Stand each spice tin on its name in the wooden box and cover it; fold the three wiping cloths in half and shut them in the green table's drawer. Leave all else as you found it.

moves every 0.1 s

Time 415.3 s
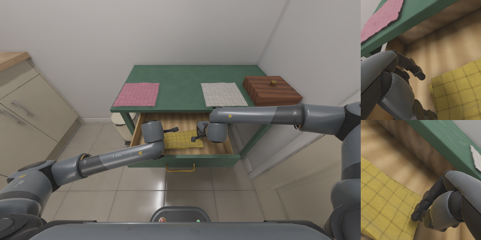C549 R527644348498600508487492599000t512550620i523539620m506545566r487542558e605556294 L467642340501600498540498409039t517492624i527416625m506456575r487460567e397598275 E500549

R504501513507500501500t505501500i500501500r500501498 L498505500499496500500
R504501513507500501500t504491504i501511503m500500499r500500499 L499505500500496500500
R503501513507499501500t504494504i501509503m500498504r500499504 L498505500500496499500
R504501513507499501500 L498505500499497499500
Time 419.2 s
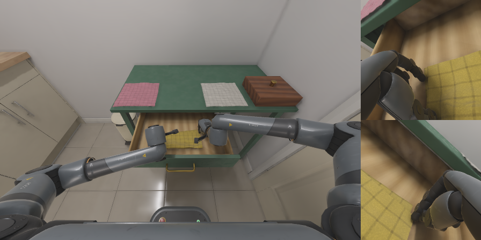C549 R530650359496597525486475596000t511549620i523540621m506547565r486543556e607568290 L465651340502600496551496414037t517491624i527419625m506456574r487460567e399601274 E500549

R501502501t504495501i500505502m500497502r500498504 Lt500502500i501495500
Rt505507497i499492496m500498503 L500502500i500495500
R500503501t507517492i499482489m500499501
Rt507518492i499483489m500500499r500501499
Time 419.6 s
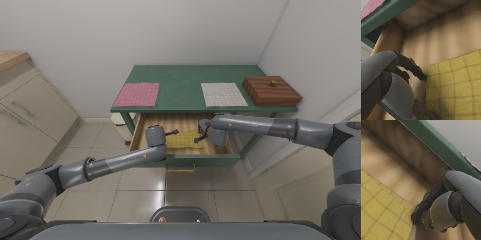C549 R530651360496597525486474596000t512549619i523537619m506544567r487541560e607568290 L465651340502600496550496414039t517492624i527416625m506456575r487459567e399601274 E500549

Ri499485490m500501498r500501498
Ri499488492m500500497r500501498
Rt508516493i499488492m500500498r500501498
Rm500500498
R500503500t508515494 Li500498499
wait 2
R500502499
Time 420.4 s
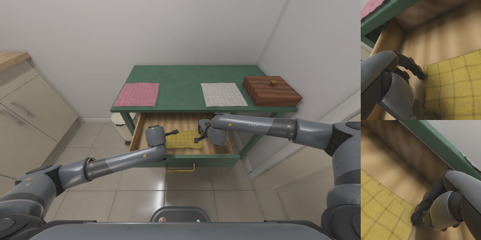C549 R530651359496597525486474596000t512550619i523536619m506546564r486543557e607568290 L465651340502600496550496414040t517492624i527415624m506456575r487459567e400601274 E500549

L500502500
hold
Li500499501
hold
Li500500501
Re505516489
Re507533478
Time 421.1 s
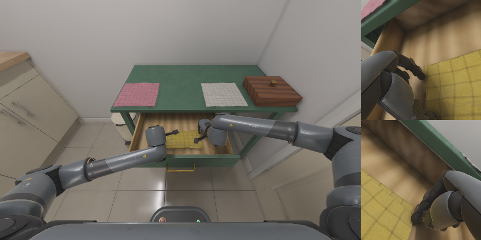C549 R530651359496597525486475596000t512550620i523536619m506546564r486543557e608571288 L466651340502600497550496414039t517492624i527416625m506456575r487459567e400601273 E500549

R501502500e506532478
hold
hold
Li500501500
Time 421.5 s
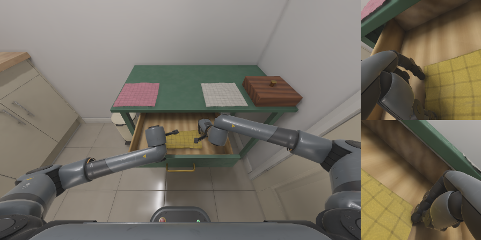C549 R530651359496597525486475596000t512550620i523536619m506546564r486543557e609579283 L466651340502600497551496414039t517492624i527416625m506456575r487459567e400601274 E500549

hold
hold
hold
hold
hold
hold
hold
Li500501500
hold
hold
hold
hold
hold
hold
hold
hold
hold
hold
hold
Li500502500
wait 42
L500503500500500500500
L500503500501500500500
R501503501 L500502499501500501500
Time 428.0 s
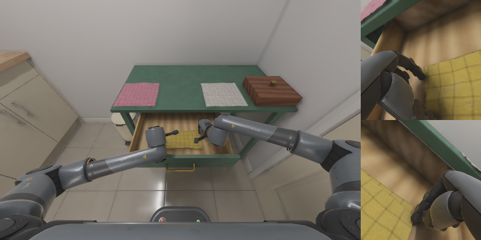C549 R530651359496597525486475596000t512550620i523536619m506546564r486543557e609579283 L465651340502600498551498414039t517492624i527416625m506456575r487459567e400601273 E500549

hold
L500502500500500501500
L500503500501500501500
R501503500500500500500
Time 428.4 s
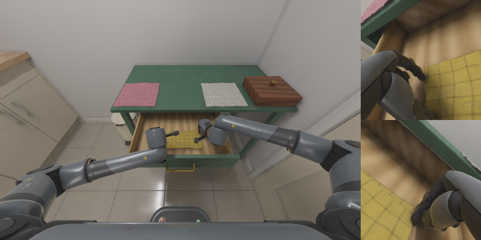C549 R530651360496597525486475596000t512550620i523536618m506546564r486543557e609579283 L465651340500600499551500414039t517492624i527417625m506456575r487459567e400601273 E500549

Li500500501
Li500499500
R500503501 L500502500
R500503502 Li500498499
R500503503499500500500
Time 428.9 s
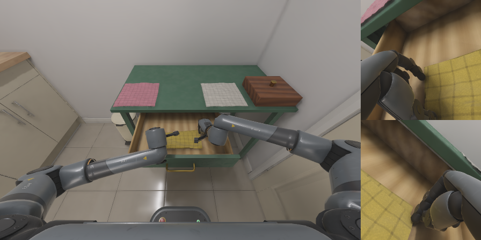C549 R530651360496597525486474596000t512550620i523535618m506546564r486543557e609579283 L465651340500600499551499414039t517492624i527417625m506456575r487459567e400601273 E500549

R499503504498500500500 L500503500500500500500t500500499i500499500
R499502504498500499500
R499502504498500499500
R499502505
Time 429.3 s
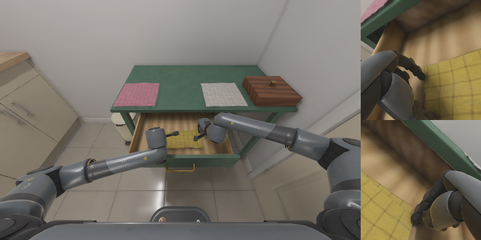C549 R529651361497597523486477596000t512550620i523535618m506546564r486543557e608579285 L465651340500600499551499414039t517492623i527416625m506456575r487459567e400602273 E500549

R499502504498500500500
R499502504
R499502505499500500500 Lt500499501
R499502504498500500500
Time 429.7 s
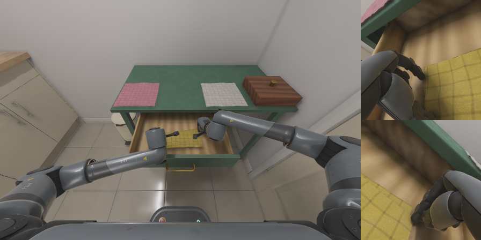C549 R529651363496598521486479597000t512550620i523535618m506546564r486543557e607578286 L465651340500600500551500414039t517492623i527416625m506456575r487459567e400602273 E500549

R499502504
R499502504498500499500
R499502504 Li500501500
R500503504499500500500
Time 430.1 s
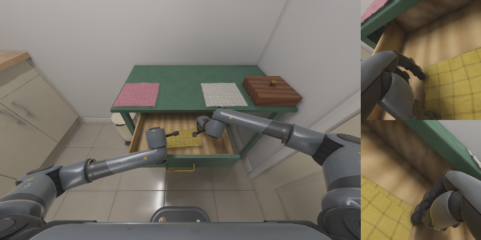C549 R528651364497598518486482597000t512551619i523536618m506546564r486543557e606578288 L465651340500600499551499414039t517491624i527416625m506456575r487459567e400602273 E500549

R500502502499500500500
hold
Rt508515493
hold
hold
R500502501 Lt501500500
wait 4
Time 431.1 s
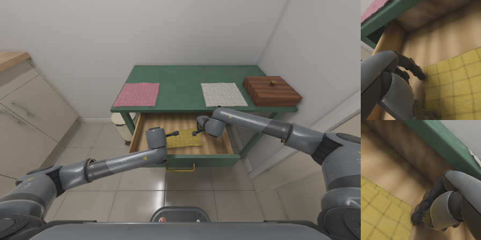C549 R528651365497598517486482597000t512551619i523536618m506546564r486543557e605578288 L465651340500600499551499414039t517491623i527416625m506456575r487459567e400601273 E500549

hold
Li500500501
Lt500499500
hold
hold
hold
Li500499499
hold
hold
hold
Lt501499500
hold
hold
Lt501498500
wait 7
Lt500498500
hold
hold
Li500501500
Li500501501
Lt501497500
hold
hold
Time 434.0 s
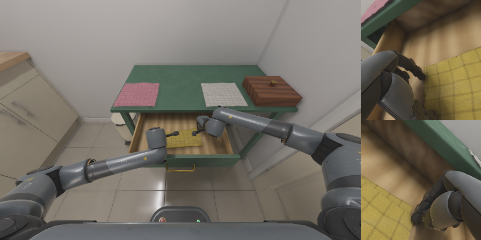C549 R528651365497598517486482597000t512551619i523536618m506546564r486543557e605578288 L465651340500600500551500414037t517489623i527416626m506456575r487459567e400602273 E500549

hold
Lt500499500
hold
Li500500499
hold
Lt500500501
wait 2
Lt500501500
R500501499t507510496i500493496 L500501500t500506500i501495500
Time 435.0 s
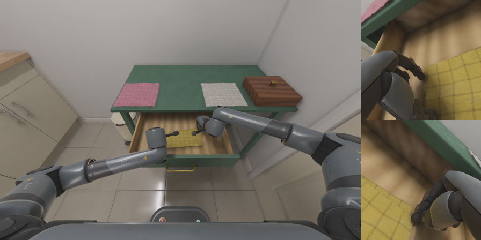C549 R528651365497598517486482597000t512551619i523536618m506546564r486543557e605578288 L465651340500600499551499414036t517489624i527416625m506456575r487459567e400601273 E500549

R500498497t502485505i502520508m500500502r500498504 L500496500t500513499i501490500
R500494493t503453506i505555509m500499505r500498507 L500488500t500521498i502485500
R500488490t501445504i506565504m500498509r500499507 L500480501t500520497i502485499
R500484488499502501500t500449500m500500506r500500506 L500475502500501500500t500513498i501488499
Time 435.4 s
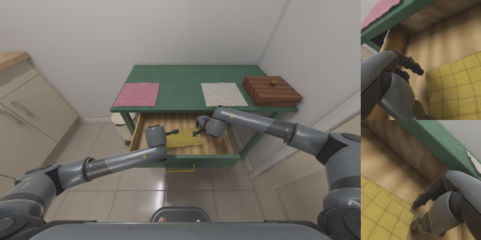C549 R528648362497598517486482597029t513517626i527581629m506545569r487541563e607576287 L465646340500600499551499414063t517508622i528401625m506456575r487459567e399601274 E500549

R499482488498506502500t504464494i502524495m500500505r500499504 L502472505500504499500t500505499
R499479490498509502500t504485496m500500503 L503470509500507499500e495487509
R498477491498509502500t504495499 L504470513500510499500e494484511
R498476493498509502500 L505470515501512498500
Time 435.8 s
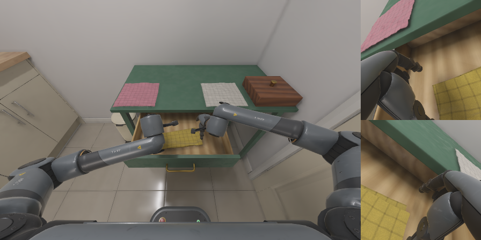C549 R528639357496599515497485599072t517485621i529603625m506544575r487540566e609573286 L467634344502600499542499409071t517513622i529395624m506456575r487459567e398596277 E500549

R499476496498508502500 L505471515501512498500
R499474498498507502500 L505472516500512498500
R498474499498507501500 L506473516500512498500
R498474500498507501500 L505474518500511498500
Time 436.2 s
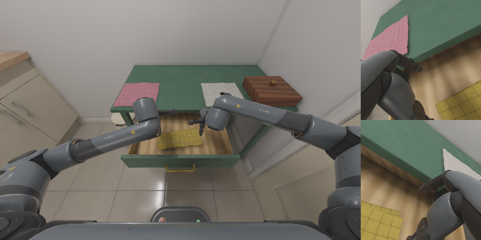C549 R527628355494599513510488599070t517487622i529603624m506544575r487540566e609570287 L469621351505600499524498403071t517513622i529395624m506456575r487459567e396590281 E500549

R498474501498506502500 L505476521500511498500
R499475502498506502500 L505479523501510498500
R499476504498507502500 L506481526501510498500e503487512
R498477508498507502500 L506483528500510498500
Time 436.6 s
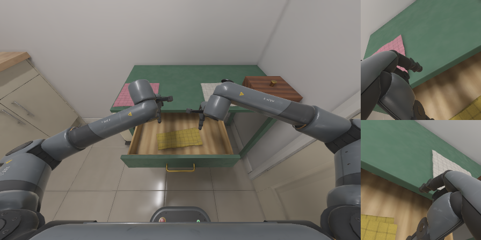C549 R526616356492599511520491598070t517487622i529603624m506544575r487540566e607566290 L472611361508600499508498400071t517513622i529395624m506456575r487459567e397585286 E500549

R498479512498506501500 L506486529500509498500
R498481516498506501500 L506490529501509498500
R498484518498506502500 L505493530501508499500
R498486521499506502500 L504496532501507499500
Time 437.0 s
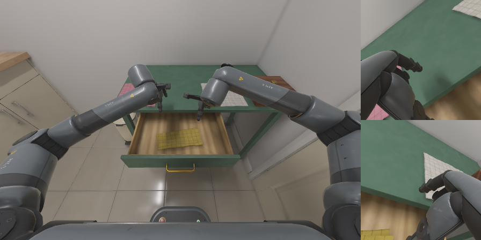C549 R526608363491599508530495595070t517487622i529603624m506544575r487540566e603564295 L474606374510599498494498400071t517513622i529395624m506456575r487459567e402581292 E500549

R498489523499506501500 L505499533501507498500
R499492524499506501500 L505500533501507498500
R499496525499506502500 L504500533501507499500
R499498524499505502500 L504501531501507499500
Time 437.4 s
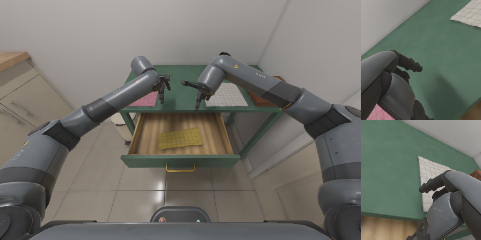C549 R525605373489599507538498592070t517487622i529603624m506544575r487540566e597564300 L476606389512599497483499401071t517513622i529395624m506456575r487459567e409579299 E500549

R499499522499505501500 L505501527500506499500
R499500518499504501500 L503500522500505499500
R499500513500503501500 L502500516501504499500
R500500508 L501500510
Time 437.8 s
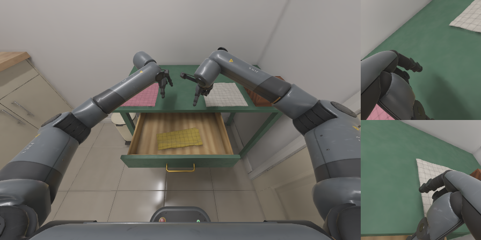C549 R524604381488599506544500590070t517487622i529603624m506544575r487540566e592563303 L477606399513599496475499403071t517513622i529395624m506456575r487459567e416576303 E500549

R500500503500501500500 L501500504501501500500
hold
hold
hold
hold
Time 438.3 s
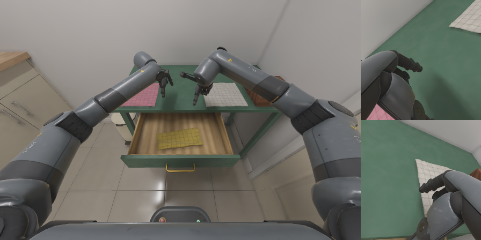C549 R524604382488599506545500589070t517487622i529603624m506544575r487540566e591563304 L477606400513599497474500403071t517513622i529395624m506456575r487459567e417576304 E500549

hold
hold
hold
hold
hold
hold
hold
R500499500
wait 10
B504500506
B512500519
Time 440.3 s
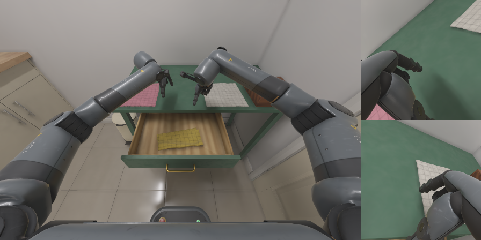C549 R524604383488599506545500589070t517487622i529603624m506544575r487540566e591564303 L477606400513599497474501403071t517513621i529395624m506456575r487459567e417576304 E500549

L499501501 B523501536
R497502503 L497502503 B532502552
L496503503 B539502561
L497501501 B542503565
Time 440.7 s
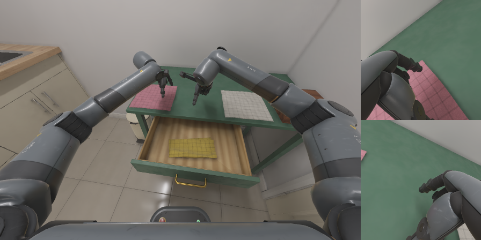C549 R524604382488599506545500589070t517487622i529603624m506544575r487540566e593563299 L477606400513599497475500403071t517513622i529395624m506456575r487459567e419576303 E500549

B543503566
B541502562
B535502552
B527501541
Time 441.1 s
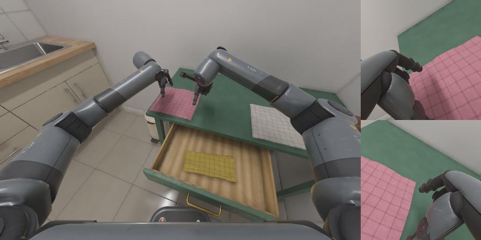C549 R524605382488599505545501589070t517487622i529603624m506544575r487540566e593563300 L477607400513599496475500403071t517513622i529395624m506456575r487459567e418576303 E500549

B518501527
R501498497 L502497497 B507500510
R503499497 L503498498
L503498498
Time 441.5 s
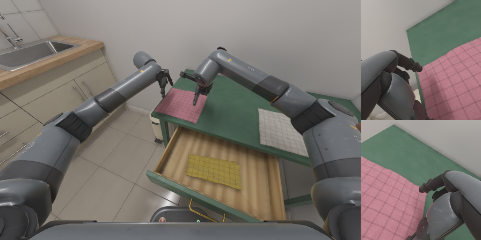C549 R524604382488599506545500589070t517487622i529603624m506544575r487540566e591563304 L477606400514599497474500403071t517513621i529395624m506456575r487459567e416576304 E500549

hold
hold
hold
R500499500
